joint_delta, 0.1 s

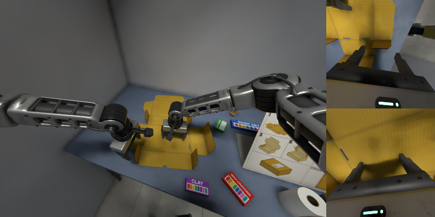R joints 82 21 -118 88 -98 59 -97, 429 -84 15, 1 0 -100, 19 98 0, 99. L joints 86 38 -108 124 -109 73 -22, 340 103 111, 8 -4 -100, -93 37 -9, 84. Torso joints 467. Base. Head -4 45. Camera 120 -6 543, 71 -5 -70, -7 -100 0

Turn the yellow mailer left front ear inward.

R491496497492498494500501 L493502508501496515582500 B500500500
